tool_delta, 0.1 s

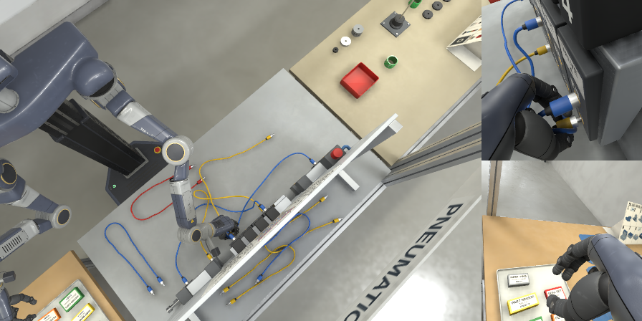R -698 1073 -250, 28 94 -18, 8 -21 -97, 27, tips 15 26 124, 24 68 126, 6 68 125, -10 41 66, -22 39 60. L -39 1257 -9, 22 92 -33, -74 -7 -67, 15, tips 13 -33 124, 24 -63 125, 6 -63 125, -10 -41 62, -21 -40 56. Base. Camera 2173, 0 97 24, 100 0 0

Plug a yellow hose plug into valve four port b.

R500499499500500500500 L487498498500500500513t504509501i500494501m500496501r500500502l500500502 B500500500
